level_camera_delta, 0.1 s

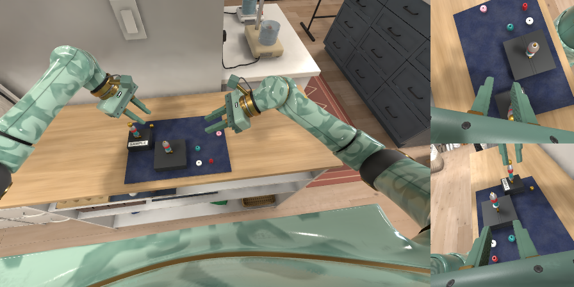R -17 442 336, -82 57 -3, -5 -2 100, 34. L -231 456 378, 44 90 2, -37 21 -91, 28. Base. Camera 621, 0 86 52, 100 0 0

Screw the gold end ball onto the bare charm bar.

R500500500 L484514536508527527500 B500500500
